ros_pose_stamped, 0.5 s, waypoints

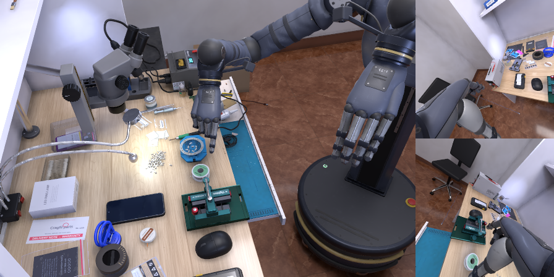R 553 -366 176, 4 4 -100, 90 42 6, 72, tips 15 -12 123, 15 106 124, 6 44 75, -10 40 66, -21 39 60. L 624 -9 427, 0 0 -100, -100 0 0, 96, tips 15 12 123, 21 -106 124, 4 -106 125, -13 -107 122, -28 -104 102. Camera 1154 75 923, -55 -43 -71, -57 82 -5
right_pose: {position: {x: 0.5528, y: -0.3657, z: 0.1760}, orientation: {x: 0.536, y: 0.844, z: 0.029, w: 0.007}}
right_gripper: {position: 0.0719}
right_thumb: {thumb_x: 0.0151, thumb_y: -0.0123, thumb_z: 0.1230}
right_index: {index_x: 0.0155, index_y: 0.1055, index_z: 0.1238}
right_middle: {middle_x: 0.0062, middle_y: 0.0437, middle_z: 0.0746}
right_ring: {ring_x: -0.0101, ring_y: 0.0401, ring_z: 0.0664}
right_little: {little_x: -0.0214, little_y: 0.0393, little_z: 0.0599}
left_pose: {position: {x: 0.6240, y: -0.0093, z: 0.4269}, orientation: {x: -0.708, y: 0.707, z: 0.000, w: 0.000}}
left_gripper: {position: 0.0960}
left_thumb: {thumb_x: 0.0151, thumb_y: 0.0120, thumb_z: 0.1231}
left_index: {index_x: 0.0211, index_y: -0.1057, index_z: 0.1242}
left_middle: {middle_x: 0.0040, middle_y: -0.1062, middle_z: 0.1253}
left_ring: {ring_x: -0.0125, ring_y: -0.1069, ring_z: 0.1215}
left_little: {little_x: -0.0281, little_y: -0.1044, little_z: 0.1022}

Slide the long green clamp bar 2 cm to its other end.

right_pose: {position: {x: 0.6305, y: -0.2791, z: 0.1589}, orientation: {x: 0.396, y: 0.911, z: -0.045, w: 0.103}}
right_gripper: {position: 0.0716}
right_thumb: {thumb_x: 0.0149, thumb_y: -0.0120, thumb_z: 0.1231}
right_index: {index_x: 0.0157, index_y: 0.1056, index_z: 0.1242}
right_middle: {middle_x: 0.0058, middle_y: 0.0432, middle_z: 0.0753}
right_ring: {ring_x: -0.0102, ring_y: 0.0402, ring_z: 0.0663}
right_little: {little_x: -0.0212, little_y: 0.0393, little_z: 0.0599}
left_pose: {position: {x: 0.6235, y: -0.0090, z: 0.4273}, orientation: {x: -0.707, y: 0.707, z: 0.000, w: -0.001}}
